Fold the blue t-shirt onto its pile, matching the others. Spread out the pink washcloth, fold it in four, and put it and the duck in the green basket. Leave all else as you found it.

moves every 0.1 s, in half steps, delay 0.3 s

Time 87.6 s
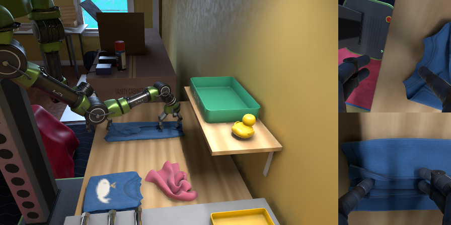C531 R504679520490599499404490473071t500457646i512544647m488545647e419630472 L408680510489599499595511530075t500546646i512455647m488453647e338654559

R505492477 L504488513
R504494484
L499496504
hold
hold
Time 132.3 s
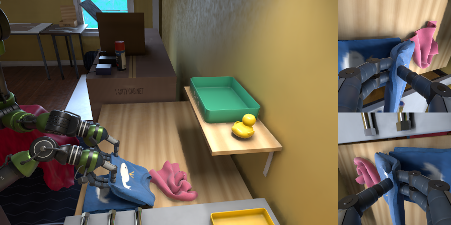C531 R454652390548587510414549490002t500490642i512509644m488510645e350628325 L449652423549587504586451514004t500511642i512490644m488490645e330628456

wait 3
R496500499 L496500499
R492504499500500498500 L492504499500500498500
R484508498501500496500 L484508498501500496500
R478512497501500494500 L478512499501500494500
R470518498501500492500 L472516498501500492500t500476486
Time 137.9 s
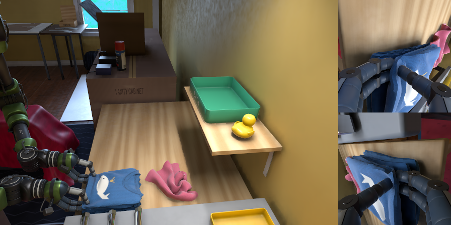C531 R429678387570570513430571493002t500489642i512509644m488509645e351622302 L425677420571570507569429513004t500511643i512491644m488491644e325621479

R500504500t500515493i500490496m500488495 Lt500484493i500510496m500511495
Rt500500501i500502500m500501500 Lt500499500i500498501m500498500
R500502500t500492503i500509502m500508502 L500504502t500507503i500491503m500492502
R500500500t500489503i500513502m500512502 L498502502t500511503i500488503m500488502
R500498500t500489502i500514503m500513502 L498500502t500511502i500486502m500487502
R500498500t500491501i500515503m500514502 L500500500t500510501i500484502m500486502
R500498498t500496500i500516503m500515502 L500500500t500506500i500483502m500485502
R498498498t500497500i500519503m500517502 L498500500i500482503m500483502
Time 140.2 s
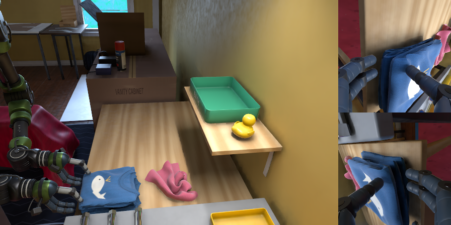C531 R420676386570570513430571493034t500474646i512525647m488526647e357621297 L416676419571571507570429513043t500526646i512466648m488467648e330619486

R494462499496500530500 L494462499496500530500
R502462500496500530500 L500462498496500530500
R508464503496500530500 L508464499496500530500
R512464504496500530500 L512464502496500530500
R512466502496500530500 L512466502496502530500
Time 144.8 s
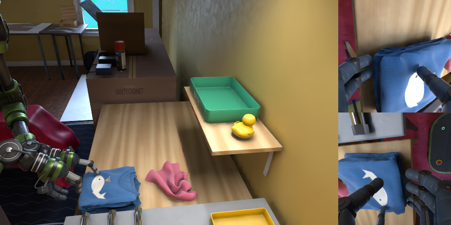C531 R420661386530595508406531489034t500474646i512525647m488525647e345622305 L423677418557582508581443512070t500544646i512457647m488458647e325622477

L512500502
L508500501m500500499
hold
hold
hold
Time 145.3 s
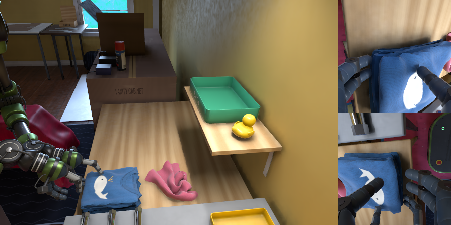C531 R420661386530595508406531489034t500474646i512525647m488525647e345622305 L426677418556582508581443511070t500544646i512457647m488457647e324622475

L498496500
L496494499t500499500
L490488499t500500499
L486482498500500502500t500497500i500503500m500504501
L482470497499500508500t500494499i500505499m500505500
L482462499498500514500t500497500i500503499m500503500
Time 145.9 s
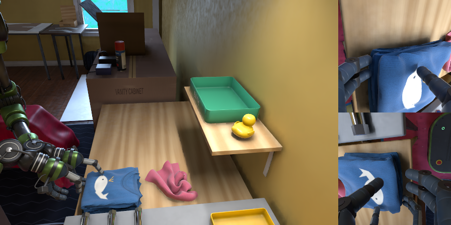C531 R420661386530595508406531489034t500474646i512525647m488525647e345622305 L426676418557582508581443511070t500544646i512457647m488457646e324622474

L482458501497500518500t500498500m500502500
L485456506497500518500t500490499i500508499m500508499
L489456508497500520500t500497500i500503500m500503500
L494458511497500520500t500495500i500505500m500505500
L500460516497500522500t500498501i500504501m500504501
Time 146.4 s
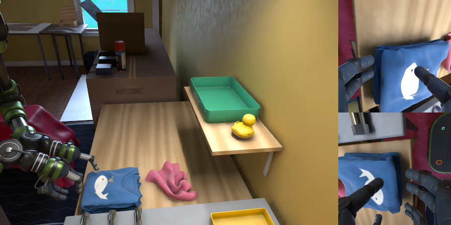C531 R420661386530595508406531489034t500474646i512525647m488525647e345622305 L422669418550587507586450512062t500540645i512461646m488461646e323621476

L505462521497500522500t500496501
L507466523497500522500t500496500i500504500m500505500
L507472521497500518500t500499500i500502500m500502500
L506480515498500512500t500491498i500507499m500507499
L505488511499500508500t500498500i500503500m500503500
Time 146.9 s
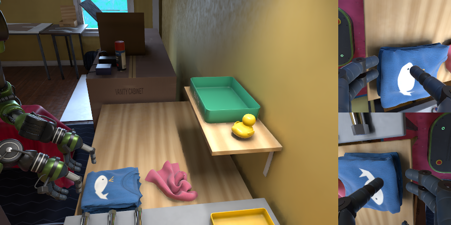C531 R420661386530595508406531489034t500474646i512525647m488525647e345622305 L422660422535594504593465513047t500532646i512468647m488468647e319622472

Lt500494499i500505499m500505499
Lt500503501i500500501m500499501
hold
hold
B501503500
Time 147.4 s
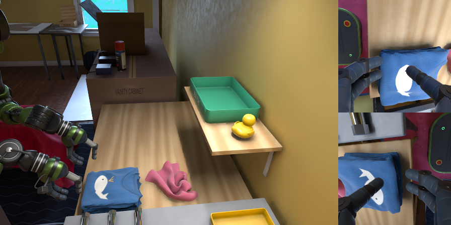C531 R420661386530595508406531489034t500474646i512525647m488525647e345622305 L423657424527596503595473513036t500526645i512473646m488473646e319623466

B504513500
B508526501
L501500510500500500500 B511539501
B514549501
B516556501
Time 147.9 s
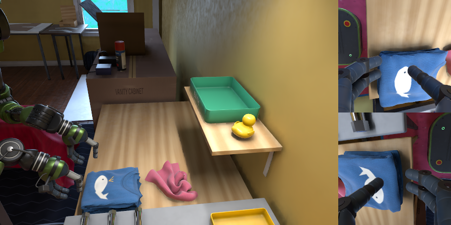C531 R421661388530595508406531489034t500474646i512525647m488525647e346622307 L423657427527596504595472513040t500529646i512472647m488472647e319623468

B517558502
L501500496 B517557502
B516553501
B513545501
B510534501
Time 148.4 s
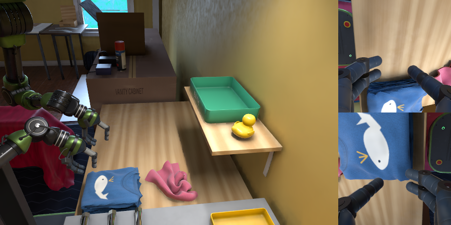C531 R425661420530595508406531488034t500474646i512525647m488525647e350622334 L427657458527596504595473514040t500529646i512472647m488472647e323623495

B506521501
B502508500
hold
hold
hold
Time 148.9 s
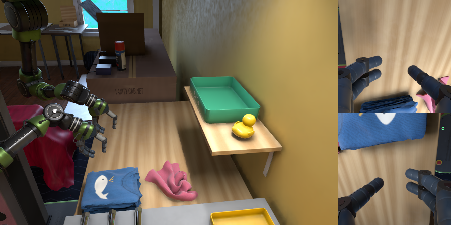C531 R428661440530595507406531488034t500474646i512525647m488525647e354622356 L431657478527596503595473514040t500529646i512472647m488472647e327623517

hold
hold
hold
hold
hold
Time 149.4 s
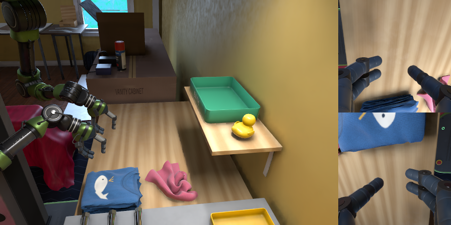C531 R428661438530595508406531488034t500474646i512525647m488525647e354622356 L430657477527596504595473514040t500529646i512472647m488472647e326623517

R502500498500502500500 L502500500
R506500501500504500500 L505500505
R514500504500508498500 L510500514500498502500
R520500505498510498500 L516500518t500499500m500501500
R528500504498516498500 L523502525497498504500
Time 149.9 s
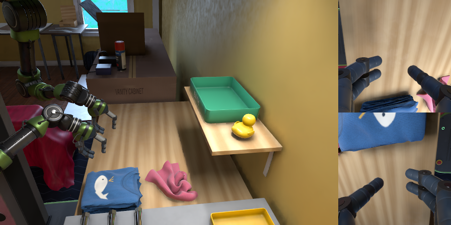C531 R428661438530595508406531488034t500474646i512525647m488525647e354622357 L430657477527596504595473514040t500529646i512472647m488472647e326623517

R536502505498520498500 L528502530499498504500
R544502506497524495500 L535504537499496506500
R551504507497528495500 L543504540499496506500i500501500
R557506508497532493500 L550506546497494508500
R563508509497536493500t500499500i500501500m500501500 L556506546497494508500t500499500m500501500
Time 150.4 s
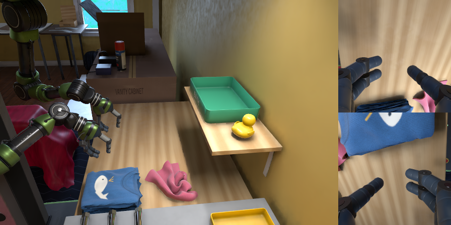C531 R434661439532595504405532499034t500474646i512525647m488525647e356625362 L435657482525597504596475516039t500528646i512472647m488472647e327624512

R563510511495536493500 L560506547497494508500
R563512509495536493500 L560506543499494508500i500502499m500502499
R561512509495536493500 L561508539499494508500i500501500
R560512507495534493500 L562508533499494508500m500501500
R560514505495532491500 L564508529499494508500
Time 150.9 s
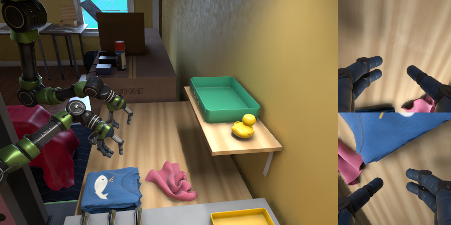C531 R448663441536593492409537521035t500473646i512526647m488526647e363629377 L447659492518598502596482520038t500528646i512473647m488473647e336628503

R558518502495528491500 L565508526499496508500t500499500i500501500
R559520496495528491500 L567510524499498508500
R557522494495526491500 L568510522499498508500
R558526490495526491500 L570512520499498508500
R558528488495526491500 L568512518499498508500
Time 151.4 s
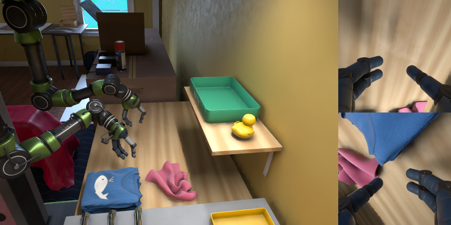C531 R462667442537590479420543542036t500473646i512526647m488526647e373630391 L462661499511599502596488524036t500527646i512474647m488474647e353630499

R555528486495524493500 L566512518499498508500
R549528485497522493500 L561510515499498508500
R542526486497520493500 L555510512499498506500
R536522487497518493500 L547508509499498504500
R528518490497514495500 L537506507499498504500
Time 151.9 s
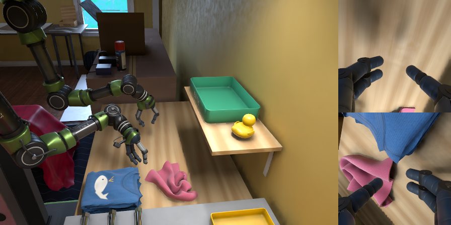C531 R475673439537587468432549555036t500473646i512526647m488526647e383628402 L477665504504600501597496526035t500527646i512474647m488474647e371629499

R522514491499510496500 L530504504
R513510494499508496500 L520502503
R509506495 L512502500
L506500501500500500500
hold
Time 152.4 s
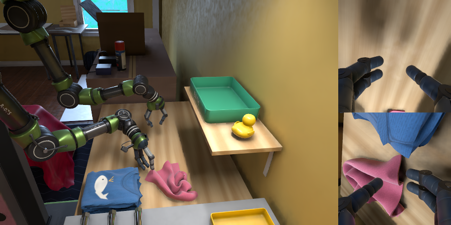C531 R483678437537585462441553561036t500473646i512526647m488526647e390626408 L487667506500600500596500527035t500527646i512474647m488474647e384626499

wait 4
L496498497
L496496497
hold
hold
hold
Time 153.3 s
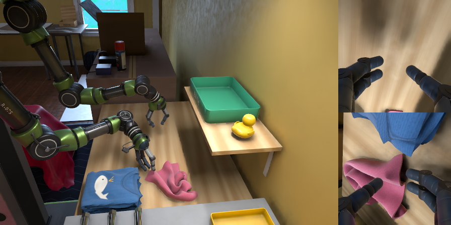C531 R483678436537585461442553562036t500473646i512526647m488526647e392626409 L488667506500600500596500527035t500527646i512474647m488474647e386625499

R498500498
R498502498
R498508498
R500512498
R503514496
R503516494
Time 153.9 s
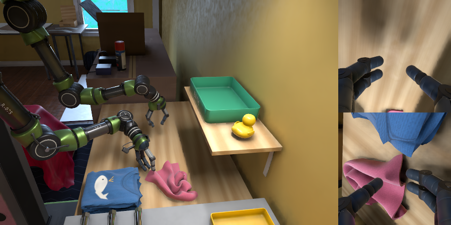C531 R483679436537585461442553562036t500473646i512526647m488526647e392626409 L488667506500600500596500527035t500527646i512474647m488474647e385625499

R505518491
R510516487
R512510484
R515506482
R515502480
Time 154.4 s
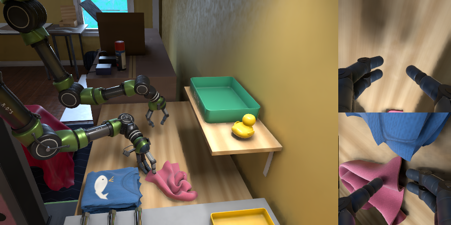C531 R485682435537585461442553562036t500473646i512526647m488526647e393625410 L488667506500600500596500527035t500527646i512474647m488474647e385625499

R515500482
R512500484
R510500487
R508498489
hold
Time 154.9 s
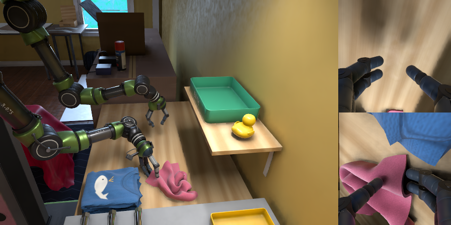C531 R488684431537585461442553562036t500473646i512526647m488526647e394625409 L488667506500600500596500527035t500527646i512474647m488474647e385625499

R501498496
hold
hold
hold
Rt500503499i500498499m500499499
R498500500t500507498i500495499m500496499
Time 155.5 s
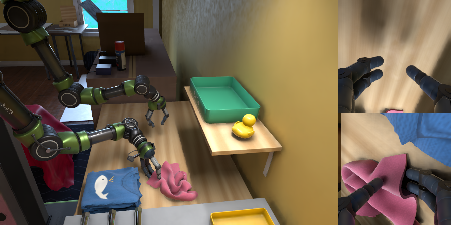C531 R490684430537585461442553562036t500473646i512526647m488526647e394625408 L488667506500600500596500527035t500527646i512474647m488474647e385625499

Rt500502500i500499500m500499500
Rt500510497i500492498m500492498
R498500500t500518493i500486496m500485496
Rt500520492i500484495m500484495
Rt500516494i500486496m500486496
Rt500505499i500494499m500494499
R498500500t500501502i500498501m500498501
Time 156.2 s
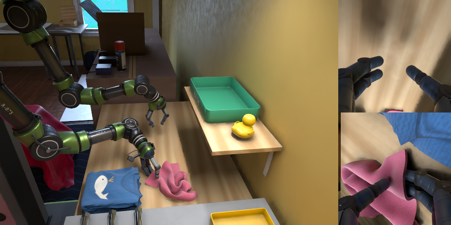C531 R490684430537585461442553562010t500488641i512515644m488515644e394625409 L488667506500600500596500527035t500527646i512474647m488474647e385625499

Rt500498502i500499501m500499501
R498500500t500499502
R498500500t500498502m500499501
Rt500503499i500496499m500496499
R498500500t500503499
R498500500t500505498i500495499m500495498
Rt500509497i500493498m500492498
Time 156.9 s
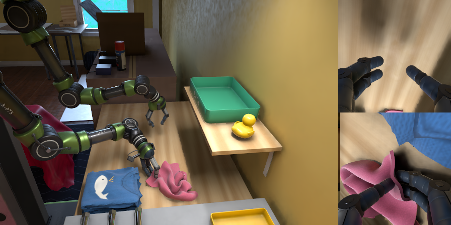C531 R489685430537585461442553562001t500492642i512510644m488511645e394625409 L488667506500600500596500527035t500527646i512474647m488474647e385625499

R498500500t500512494i500490496m500490496
R498500500t500519489i500484493m500484493
Rt500521487i500483491m500482491
R498500500t500522487i500482491m500481491
hold
R498500500t500522487
Ri500482491
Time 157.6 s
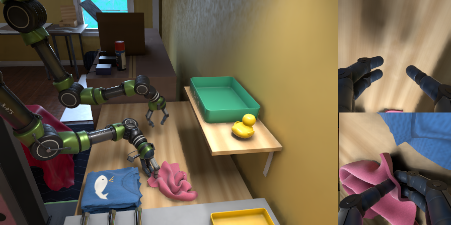C531 R489685430537585461442553562000t500494642i512507644m488508644e395625409 L488667506500600500596500527035t500527646i512474647m488474647e385625499

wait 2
R500496498502500502500 L501498496
R500494498502498502500 L501498492
R504488499503494507500 L504498484
R505484497503490508500 L507500477500502500500
R509478495505486511500 L513500467
R511474495504482513500 L516500458500504500500
R511472495508478515500 L520498448500504500500
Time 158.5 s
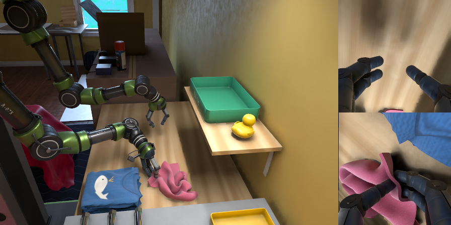C531 R490684430536586463440552562000t500494642i512507644m488508644e394625408 L488667505500600500596500527035t500527646i512474647m488474647e386625499

R511474495510474518500 L523498441500506500500
R509478493512470516500 L523500437500506500500
R507480495514468512500 L526502435500506500500
R507482495517466510500 L526502435500506500500
R505484495517466510500 L524502435500506500500
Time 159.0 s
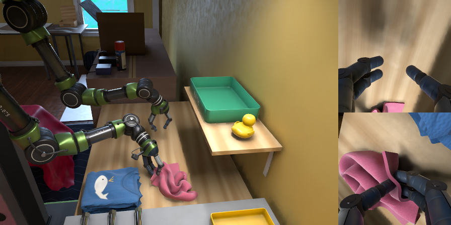C531 R492679430531591472427542554000t500494642i512507644m488508644e392626405 L493667495500600500597500524035t500527646i512474647m488474647e390624497

R505484495517466510500 L524502435500508498500
R505486495517468509500 L524504435500508498500
R505486495517468509500 L524504435500508498500
R503488496517468510500 L524506435500508500500
R503490496517468510500 L522506434498508500500
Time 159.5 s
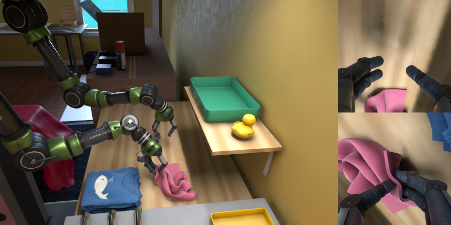C531 R494676429526596490412528537000t500494642i512507644m488508644e388628399 L498668481500600500598500519035t500527646i512474647m488474647e396621492

R503492496517468509500 L521506436498508500500
R503492496515470508500 L518506444498508500500
R502494498513474508500 L517506450500508500500
R500496500509480505500 L514506462
R500498500507484505500 L511504469500504498500
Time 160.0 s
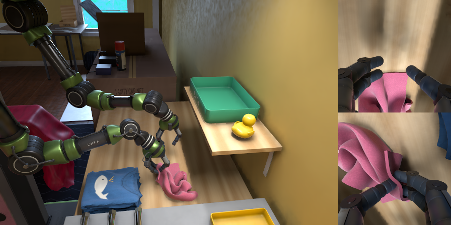C531 R495674429519598508403517517000t500495641i512507644m488508644e387629395 L504669466500600500599500513035t500527646i512474647m488474647e403617486

R498498500506488503500 L505502479
L502500486
R498498500504496501500
hold
L498498500
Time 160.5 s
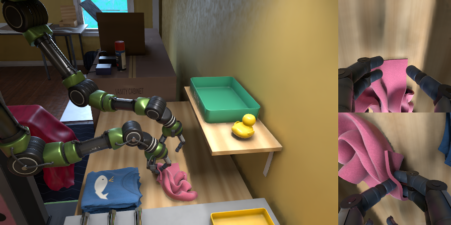C531 R495673428512598518401512502000t500495641i512507644m488508644e388628394 L507671457500600500600500509035t500527646i512474647m488474647e407613482

hold
hold
L498500500
L499504496
L499510492500498502500
L500514488500496502500
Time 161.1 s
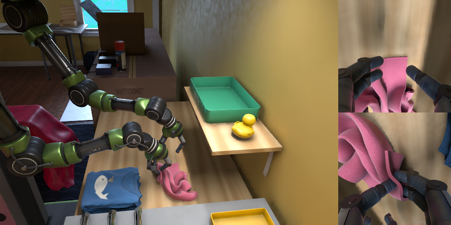C531 R495673428512597520401512501000t500495641i512507644m488508644e388628394 L508671456500600500600500509035t500527646i512474647m488474647e407613482

L500522484500492502500
L501530482500492502500
L500536484500490502500
L500540486500490502500
L500540488500490502500
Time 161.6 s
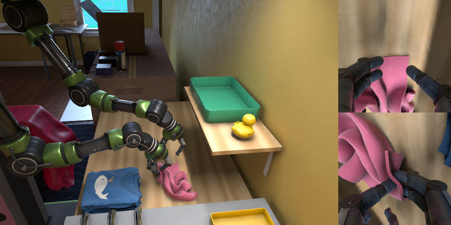C531 R495673428512597520401512501000t500495641i512507644m488508644e388628394 L508674454499600500599501511035t500527646i512474647m488474647e409612480

L497540492500490502500
L497534495
L496528499
R498498502 L496518499
L498510500
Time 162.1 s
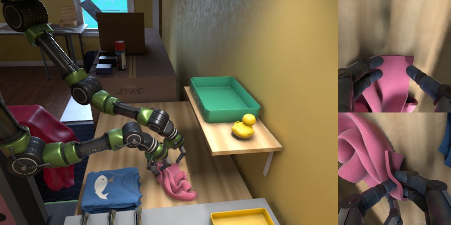C531 R495673428512597520401512501000t500495641i512507644m488508644e388628394 L508683451497600500598503519035t500527646i512474647m488474647e413608477

Lm500501500
hold
hold
L494508501t500498499i500503499m500503499
L492508501t500490498i500509498m500509498
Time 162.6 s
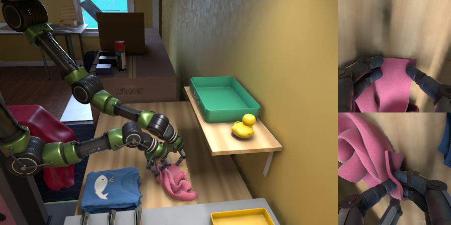C531 R495673428512597520401512501000t500495641i512507644m488508644e388628394 L508686450497600500598503520035t500526645i512475647m488474647e415606476

L490508501t500481493i500516495m500516495
L490506501t500473488i500522492m500523492
L490504501t500476488i500521492m500521492
L492500501t500486494i500513496m500513496
L492498501t500492498i500509498m500508498
L492498501i500508498m500508498
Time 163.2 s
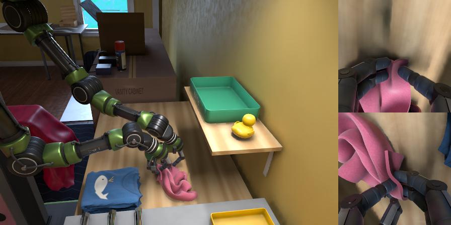C531 R495673428512597520401512501000t500495641i512507644m488508644e388628394 L507687450497600500598503520004t500509639i512488643m488488643e414607477

L492500501t500492498i500508498m500508498
L492502501t500490496i500509497m500509497
L492502501t500490496i500510497
L490502501t500487494i500512495m500512495
L490502501t500485492i500514494m500514494
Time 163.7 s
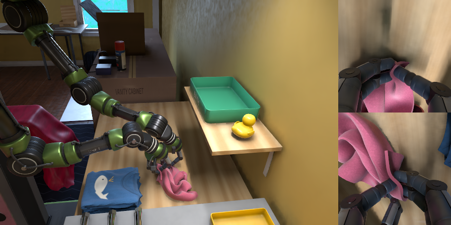C531 R495673428512597520401512501000t500495641i512507644m488508644e388628394 L506687450497600500598503520000t500507640i512491643m488491643e413608477

L490502501t500482491i500515493m500515493
L492502501t500481489i500517492m500517492
L492502501
L490502501t500480489
Li500517492m500517492
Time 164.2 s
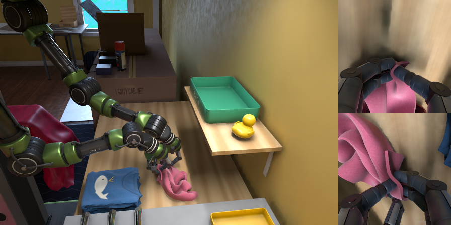C531 R495673428512597520401512501000t500495641i512507644m488508644e388628394 L505687450497600500598503520000t500507640i512492644m488492643e411609477

L492502501
hold
Li500518491m500518491
Lt500480488
hold
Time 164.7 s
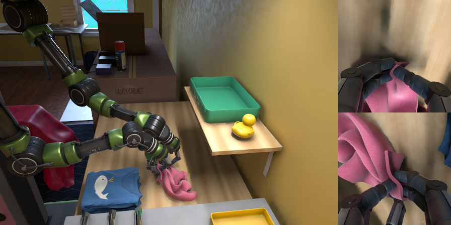C531 R495673428512597520401512501000t500495641i512507644m488508644e388628394 L504687450497600500598503520000t500506641i512492644m488492644e410610477

hold
L495502503
R498494502498500500500 L495500505500498500500
R500490502 L494496511498498500500
R502486502498498500500 L495492518
R501482504 L497486524496498497500
R501476504500496500500 L496480528
R501472506500496500500 L493476531496498497500
R503468508498496498500 L493470535494498497500
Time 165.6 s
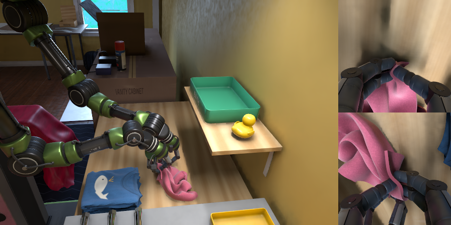C531 R496672428512597519401512500000t500495641i512507644m488508644e389628394 L504687452497600499598503521000t500506641i512492644m488492644e409611478

R502464512498496498500 L492468541494496497500
R502460514496496499500 L491462545495496495500
R501456518494496499500 L491458547495492495500
R501456522494496499500 L491454549496486497500
R499454524494496499500 L489452547496482497500
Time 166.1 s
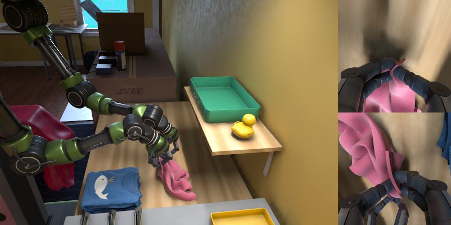C531 R496665430512598519401513497000t500495641i512507644m488508644e390628395 L503681459500600495597502523000t500506641i512492644m488492644e404615483

R498454526494496499500 L487450547498480500500
R498456526494496497500 L488448545498480500500
R498456526494496497500 L488446543500478500500
R498458526494496497500 L488446543500478498500
R498456526 L486444540500478498500
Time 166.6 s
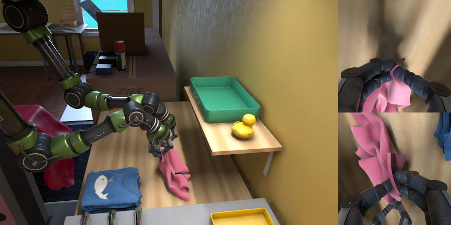C531 R497656435512598514401513494000t500495641i512507644m488508644e394627397 L501670469503600492594500534000t500506641i512493644m488492644e399619488

R498458528496498497500 L486444542498478498500
R498458530496498497500 L486444540498478500500
R496458530496496497500 L486446540500478498500
R496458530496496497500 L486446540500476498500
R496460528496498497500 L486446538500476498500
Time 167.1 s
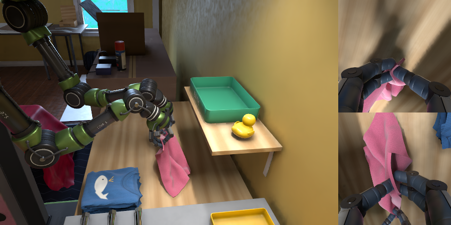C531 R497647441514598511402515491000t500495641i512507644m488508644e398626401 L498658479505599492587500550000t500506641i512493644m488492644e397620491

R498458530496498497500 L484444538500476498500
R496460530496498497500 L484442538500476498500
R496458530496496497500 L484442538500476498500
R496458530496496497500 L487442536500476498500
R496458528496498497500 L485444536502478498500
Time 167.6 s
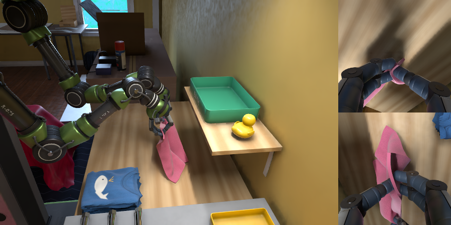C531 R497638448515598508402516489000t500495641i512507644m488508644e401624405 L496646488509599492576498565000t500506641i512493644m488492644e397621492

R496458528496498499500 L485442536500476498500
R494458525496498499500 L485442536500476498500
R494458525 L485444534500474498500
R495460523498498500500 L485448532500476498500
R497464522498498500500 L488450529500478500500
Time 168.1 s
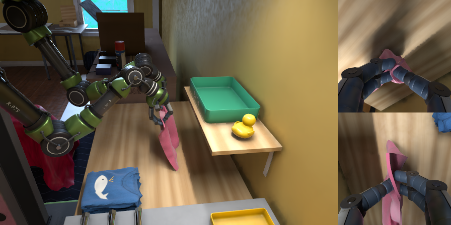C531 R496629454517598505403517486000t500495641i512507644m488508644e405621410 L493633496512599494563497578000t500506641i512493644m488492644e399620494

R495468520498498500500 L488456527500480500500
R498472516498498500500 L489462521500482500500
R496476512498498500500 L489466519500486500500
R497480510 L492472515500488500500
R497484508 L492478511500490500500
